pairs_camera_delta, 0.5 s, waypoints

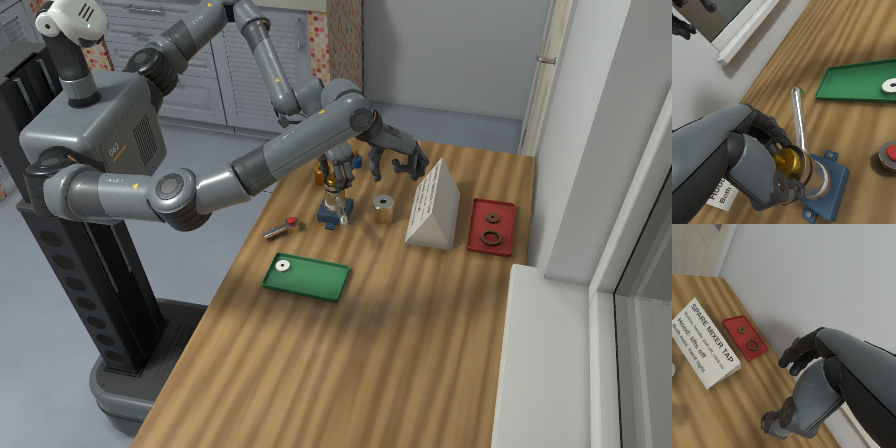R 125 -107 1230, 5 74 67, 99 -12 5, 60, tips 17 8 123, 27 85 124, 6 85 125, -13 40 67. L -5 -114 1490, 3 72 69, -60 -54 59, 43, tips 18 -16 124, 26 -76 125, 6 -76 125, -13 -41 62. Base. Camera 1077, -4 -72 -70

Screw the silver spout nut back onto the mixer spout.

R: position x=+0 y=+0 z=+0 grip=-1 thumb thumb_x=+0 thumb_y=+0 thumb_z=+0 index index_x=+0 index_y=+0 index_z=+0 middle middle_x=+0 middle_y=+0 middle_z=+0 ring ring_x=+0 ring_y=+0 ring_z=+0 | L: position x=+2 y=-1 z=+1 rotation rx=+0.4 ry=+4.2 rz=+4.0 grip=-15 thumb thumb_x=+3 thumb_y=-52 thumb_z=-23 index index_x=-2 index_y=+29 index_z=-9 middle middle_x=+0 middle_y=+27 middle_z=-11 ring ring_x=+0 ring_y=-1 ring_z=-4 | base forward=+0 left=+0 turn_left=+0.0
